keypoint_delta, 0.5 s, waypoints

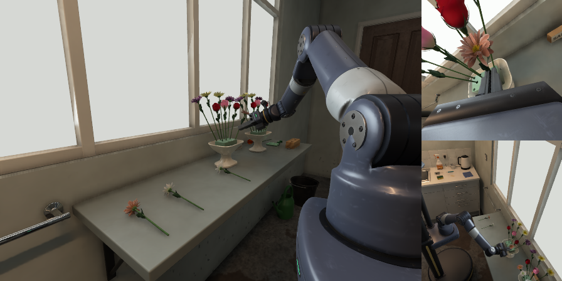R 150 142 984, -79 44 42, 58 34 74, 3. Base. Camera 324, 0 21 98, 100 0 0

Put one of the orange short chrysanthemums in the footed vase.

R494525497495495496500499503 B500500500
